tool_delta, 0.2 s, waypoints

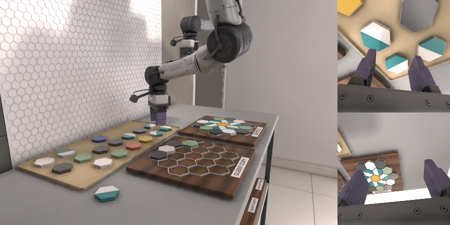R 100 44 1195, 0 100 0, 47 0 88, 94. L -42 254 933, 0 100 0, -36 0 93, 57. Base. Camera 309, 0 23 97, 100 0 0

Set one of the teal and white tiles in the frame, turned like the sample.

R500500500 L508543508500500479500 B500500500
